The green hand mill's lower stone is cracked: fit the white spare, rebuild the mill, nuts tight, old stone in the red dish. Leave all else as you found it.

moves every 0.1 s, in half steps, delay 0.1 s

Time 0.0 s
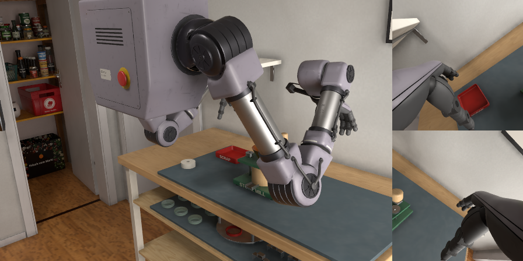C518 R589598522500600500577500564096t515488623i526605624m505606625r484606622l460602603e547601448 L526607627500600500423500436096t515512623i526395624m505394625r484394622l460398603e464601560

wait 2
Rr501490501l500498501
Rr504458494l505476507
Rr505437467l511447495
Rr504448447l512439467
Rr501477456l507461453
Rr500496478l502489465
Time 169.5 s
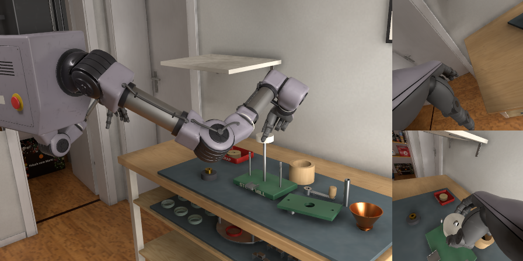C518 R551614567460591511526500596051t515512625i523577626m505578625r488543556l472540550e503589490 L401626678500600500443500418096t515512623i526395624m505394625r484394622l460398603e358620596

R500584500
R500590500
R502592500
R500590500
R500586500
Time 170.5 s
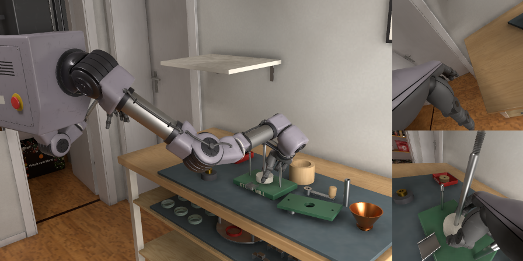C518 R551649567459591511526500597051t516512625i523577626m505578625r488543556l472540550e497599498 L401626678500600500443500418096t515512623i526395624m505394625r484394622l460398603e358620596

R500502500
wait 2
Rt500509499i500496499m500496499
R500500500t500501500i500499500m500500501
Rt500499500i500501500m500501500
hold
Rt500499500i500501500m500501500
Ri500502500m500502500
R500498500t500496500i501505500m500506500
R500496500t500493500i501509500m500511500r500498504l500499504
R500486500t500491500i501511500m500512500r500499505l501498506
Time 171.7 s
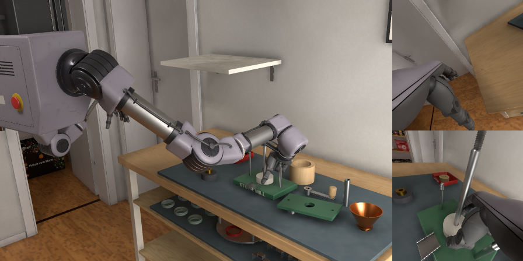C518 R551650567460591511526500597057t515509625i524581626m505581625r488543556l472540550e496599499 L401626678500600500443500418096t515512623i526395624m505394625r484394622l460398603e358620596

R500472500t500494500i501509500m500508500r500499505l501498506
R500442500t500498500m500503500r500499506l500499505
R500416500
R500396500r500499504l500500502
R500392500r500499502
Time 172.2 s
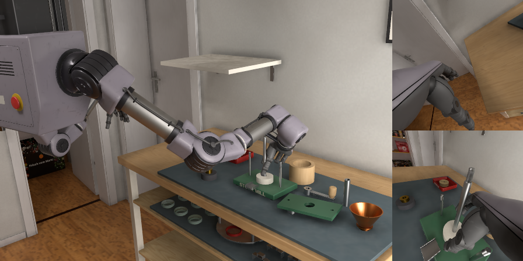C518 R551636567460591511526500596076t515501625i525592626m505593625r489541564l473538559e499595493 L401626678500600500443500418096t515512623i526395624m505394625r484394622l460398603e358620596

R498390504
R493396512
R478418537
R461446562
R444476581
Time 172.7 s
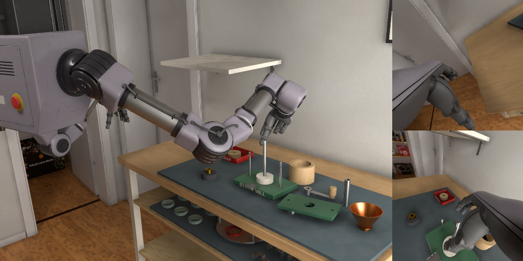C518 R548611572460591511526500596076t515501625i525592626m505592625r489540566l473538559e503591495 L401626677500600500443500418096t515512623i526395624m505394625r484394622l460398603e358620596

R434500583
R426528570
R423552550
R424570530500502502500
R425580516
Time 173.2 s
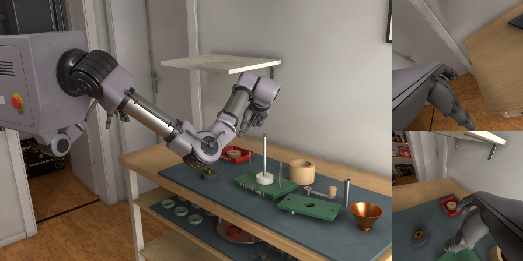C518 R530616589460591511526500596076t515501625i525592626m505592625r489540566l473538559e492604505 L401626678500600500443500418096t515512623i526395624m505394625r484394622l460398603e358620596

R425584508
R427582508
R427584510
R431580508
R442568507
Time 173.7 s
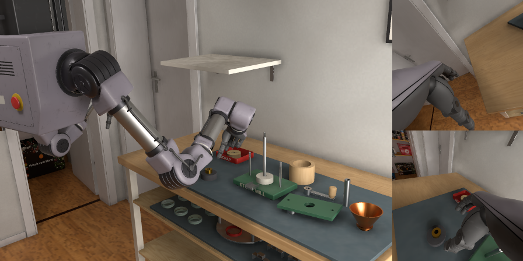C518 R511637592459591511527500596076t515501625i525592626m505592625r489540566l473538559e474617502 L401626678500600500443500418096t515512623i526395624m505394625r484394622l460398603e358620596

R454554504
R472534505
R486518503
R494508502
R496504500
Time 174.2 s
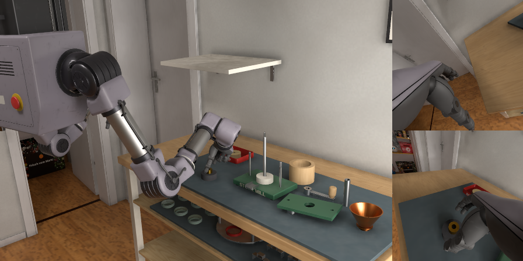C518 R503648593459591511527500596076t515501625i525592626m505592625r489540566l473538559e466621503 L401626678500600500443500418096t515512623i526395624m505394625r484394622l460398603e358620596

hold
hold
hold
R500510500
R498522498
R498532498
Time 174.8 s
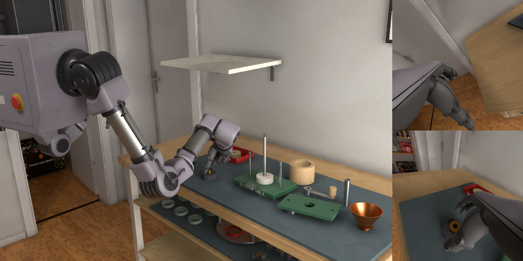C518 R502649593459591511527500596076t515501625i525592626m505592625r489540566l473538559e465622503 L401626678500600500443500418096t515512623i526395624m505394625r484394622l460398603e358620596

R498534498
R500526498
R500516498
R500508498
R500504500
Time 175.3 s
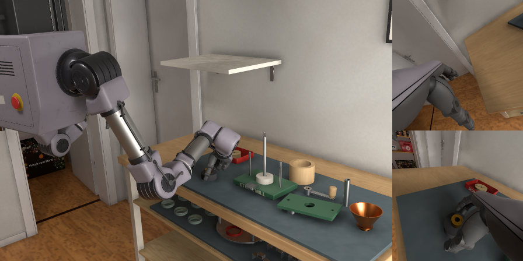C518 R502656592459591511527500596076t515501625i525592626m505592625r489540566l473538559e463622503 L401626678500600500443500418096t515512623i526395624m505394625r484394622l460398603e358620596

hold
R500502500
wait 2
R500502500500502500500t500502500i500497500m500496500
R502502502t500505500i499494500m500493500
Rt500509500i499491500m500490500
Rt500510500i499490500m500488500
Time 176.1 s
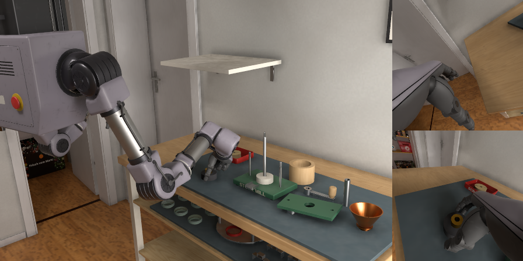C518 R502656593459591512528500596066t515506625i524587626m505587625r489540566l473538559e463622503 L401626678500600500443500418096t515512623i526395624m505394625r484394622l460398603e358620596

Rt500510500i499491500m500495500
Rt500502500i500496500m500495500
Rm500499500
Rt500508499i500496499m500495499r500500498l500500499
Rt501517498i499492499m500493499r500500497l500500497
Rt501519498i499490499m500492499
Rt501520497i499488499m500490499r500500497
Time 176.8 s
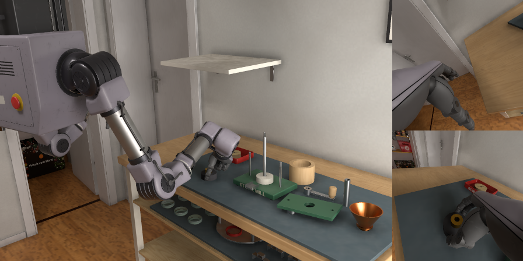C518 R502656592459591512528500596052t515513624i523580625m505579625r489540564l473538557e463622503 L401626678500600500443500418096t515512623i526395624m505394625r484394622l460398603e358620596

R500502500t501520497i499487499r500500497l500500498
Rm500490498l500500498
R500500500r500500497l500500498
R500488498i499488498l500501498
R500468498
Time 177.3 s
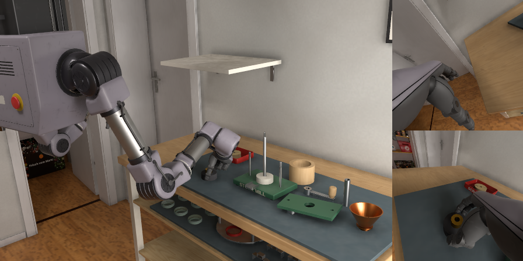C518 R502656593459591512528500596051t515513625i523579626m505578625r489540559l473538554e463622503 L401626678500600500443500418096t515512623i526395624m505394625r484394622l460398603e358620596

R506436496t502521496r500501498l500501498
R516412495
R535402484
R551406475t503520497r500501499l500501499
R562410467
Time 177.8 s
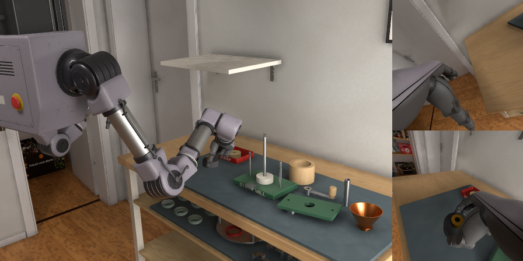C518 R507637590460591512528500596050t514513624i523579625m505578625r488541557l473539552e475617498 L401626678500600500443500418096t515512623i526395624m505394625r484394622l460398603e358620596

R566414465
R566416465t502519498i499490499m500492499r500501499
R566418465
R568418464500498500500t502518498
R572422460m500492498
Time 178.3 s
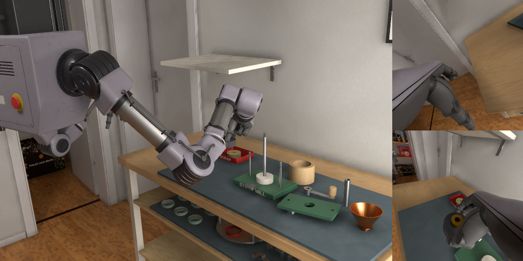C518 R522618582459591512528500596051t515513625i523579626m505578625r488542556l472540551e492603491 L401626678500600500443500418096t515512623i526395624m505394625r484394622l460398603e358620596

R578428458
R580438456
R582450456t502517497
R578464460
R560490469t502517498i499490499
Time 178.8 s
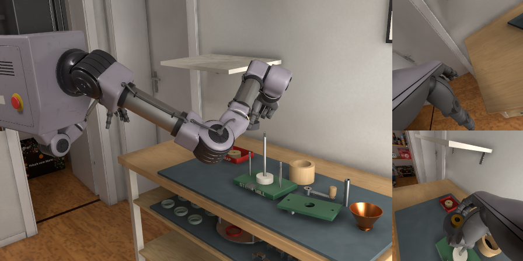C518 R542600571459591512527500596051t515513625i523579626m505578625r488543556l472540551e504586487 L401626677500600500443500418096t515512623i526395624m505394625r484394622l460398603e358620596

R537516480t502518497
R515528491
R504524496
R500514500
hold
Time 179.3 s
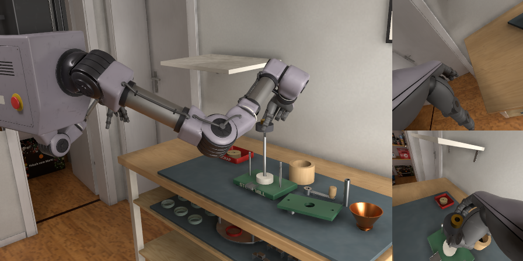C518 R551603567459591511527500596051t516513624i523579626m505578625r488543556l472540551e506584488 L401626678500600500443500418096t515512623i526395624m505394625r484394622l460398603e358620596

R500500502t501517498m500493498
hold
hold
hold
R502500500500498498500
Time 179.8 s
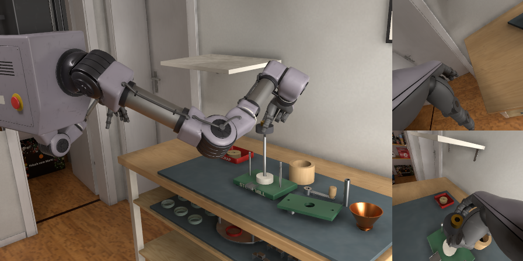C518 R551603567459591511527500596051t515513624i523579626m505578625r488543556l472540551e506585488 L401626678500600500443500418096t515512623i526395624m505394625r484394622l460398603e358620596

R502502502502498496500t502519497m500492498
R500504504502498496500
R500506502
R500510500500500498500
R502512500t502518498
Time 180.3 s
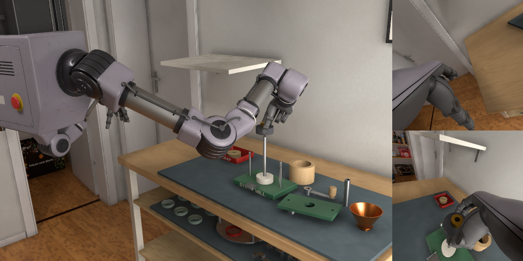C518 R551605567461591512526498597051t515513624i523579626m505578625r488543556l472540551e505585488 L401626678500600500443500418096t515512623i526395624m505394625r484394622l460398603e358620596

R500510500
R500510500
R500510500
R502510500
R502510500
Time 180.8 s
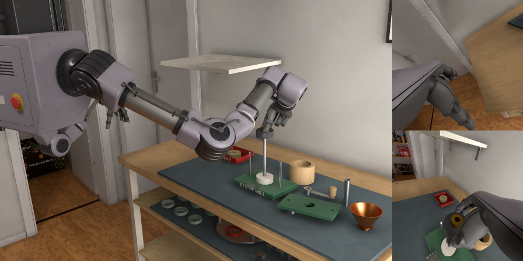C518 R551608567462592512526498597051t515513624i523579626m505578625r488543556l472540551e504587488 L401626677500600500443500418096t515512623i526395624m505394625r484394622l460398603e358620596

R502510500
R500508500
hold
hold
hold
R500504500t501517498
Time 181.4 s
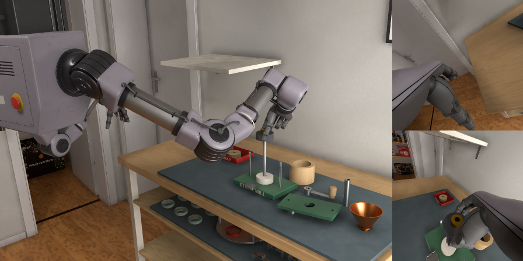C518 R551610567462592512526498597051t515513624i523579626m505578625r488543556l472540551e504587488 L401626678500600500443500418096t515512623i526395624m505394625r484394622l460398603e358620596

R500516500
R500536500
R500560500
R500576500
R500582500
